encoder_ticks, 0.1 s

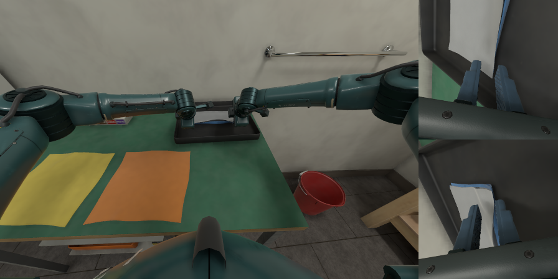R joints 105 23 -120 83 -114 47 -19, 658 -117 45, 65 4 -76, -75 -6 -66, 20. L joints 94 22 -102 84 54 -66 -12, 641 88 46, 66 6 -75, -75 -5 -66, 20. Torso joints 263. Base. Head 0 41. Camera 114 0 399, 75 0 -66, 0 -100 0
3246,2315,679,2989,754,2585,1832,20,3119,2295,882,3001,2662,1292,1912,20,263,0,0,2048,2048,2519

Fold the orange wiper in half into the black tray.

3271,2317,678,2997,815,2602,1798,20,3133,2299,896,3009,2706,1269,1890,21,264,0,0,2048,2049,2519
